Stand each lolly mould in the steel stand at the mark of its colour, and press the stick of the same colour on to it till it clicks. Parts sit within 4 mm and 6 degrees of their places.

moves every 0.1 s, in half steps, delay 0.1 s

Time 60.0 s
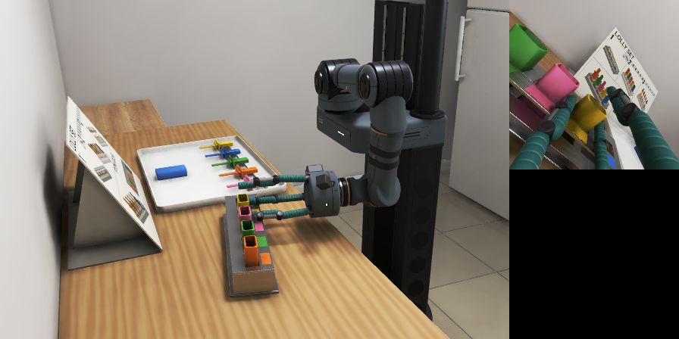C522 R491621507400501491499400497057e566560513

R542472508494506500500
R529472513486514499514
R515472525480522497500
R508472538478526495500
R500478544476526495500
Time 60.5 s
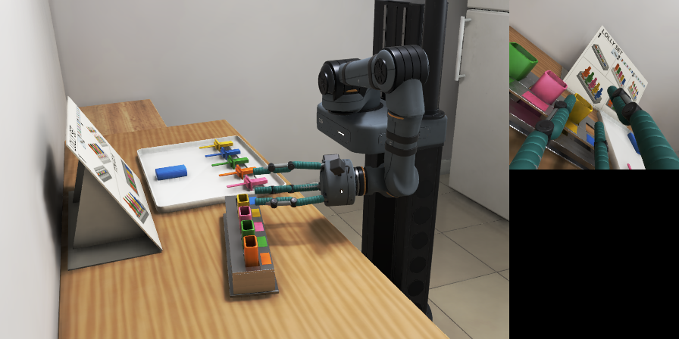C522 R499614512400503503497400509067e571551515

R490484549474526495500
R482490549474528495500
R478494549474528495500
R478498547476526495500
R476500547476526497500
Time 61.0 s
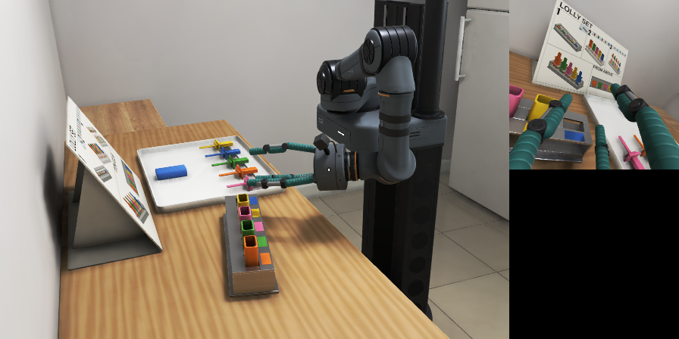C522 R496610525404512525498406534071e563543518

R476502547474526495500
R476502547474528495500
R474502545476528495500
R474504543476526495500
R474506543476526495500
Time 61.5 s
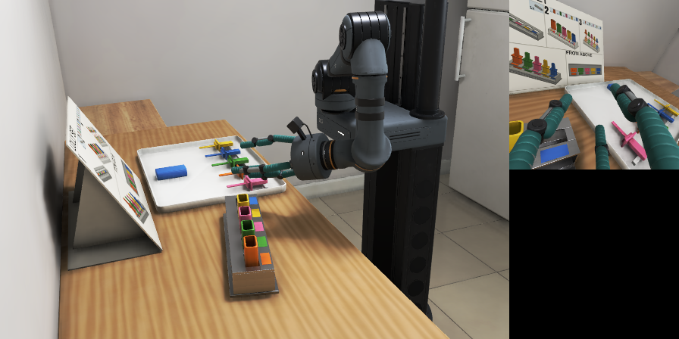C522 R489611537414524545505417555071e550536523

R474506543474526495500
R472506543474526495500
R472506543476526495500
R474508543476526493500
R474508541474526493500
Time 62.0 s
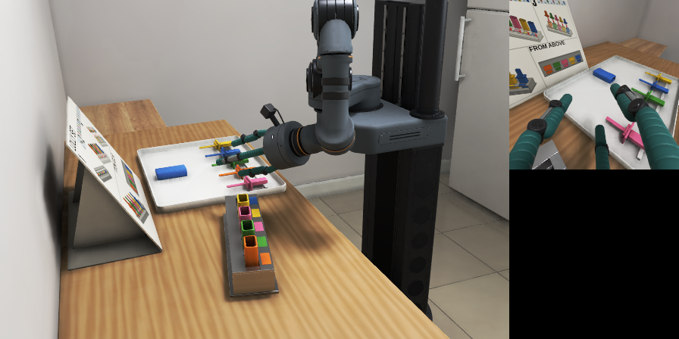C522 R482613549428540557518432571071e536528532

R474508541474526495500
R472508539476526495500
R472508539476526495500
R472510539474526495500
R472510539474526495500
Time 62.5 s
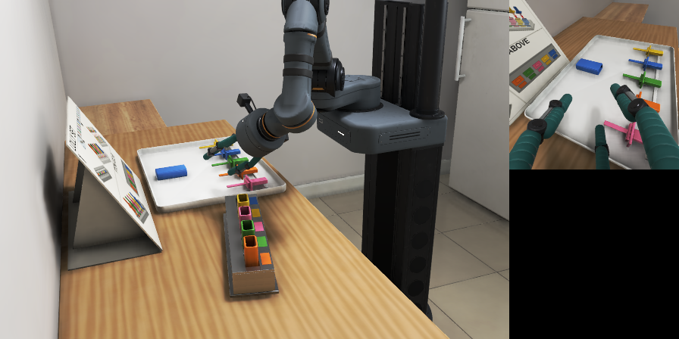C522 R474615560445558560534449579071e522520546

R472508539476526495500
R472510537476526495500
R472510537474526495500
R472510537474526495500
R472510537474526495500
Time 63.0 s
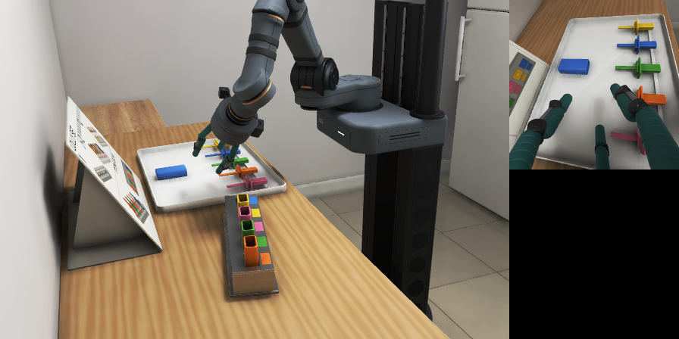C522 R466618571463575556552467579071e511515562

R472510537474526495500
R472510537474526495500
R472512535474524495500
R472512535476524495500
R472512535474526495500
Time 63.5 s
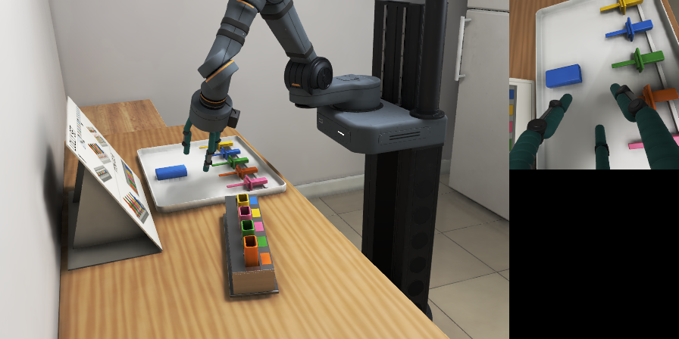C522 R458621581480588543570483570071e503513578

R470512533474526495500
R470510535474526495500
R472512535474526495500
R472512535474526495500
R470512533474526495500
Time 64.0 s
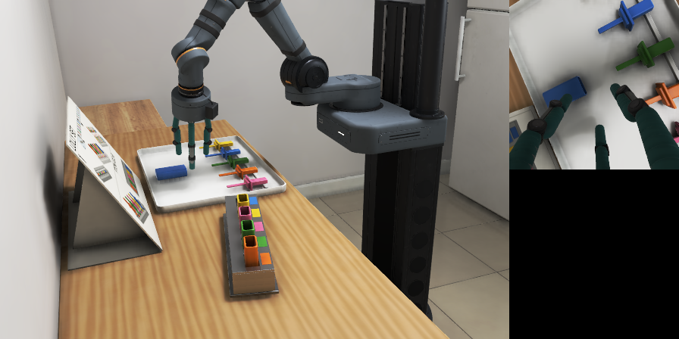C522 R450624590493597523585494553071e494513594

R473514529474526495500
R477514523476524495500
R483510517480520497500
R490508510484516499500
R496504504490508500500
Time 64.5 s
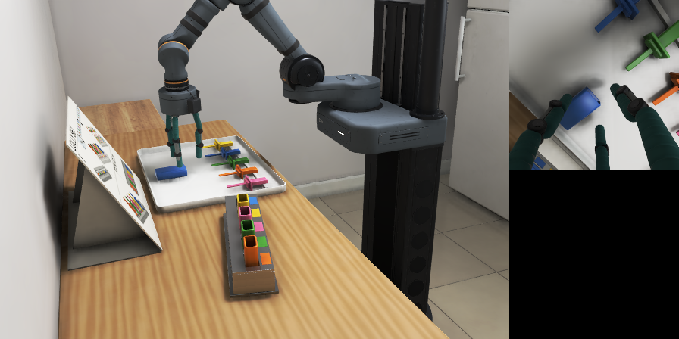C522 R444628597500600503594499533071e488515606

R500502502
hold
R500500500
R500502500
R500514500
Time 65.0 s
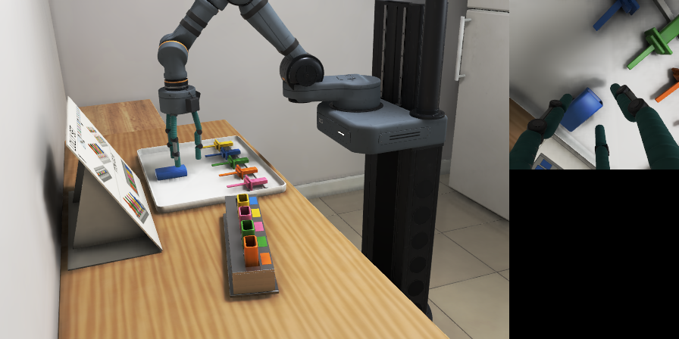C522 R443628597500600500595500531071e488515607

R498528500
R498536500
R500534500
R500524500
R500514500500500500500
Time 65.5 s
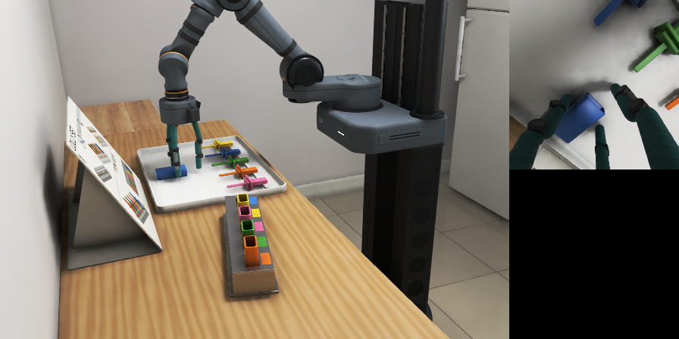C522 R443636597500600500595500531071e483519606

R500508500
R500502500
hold
R500500500500500500478
R500500500
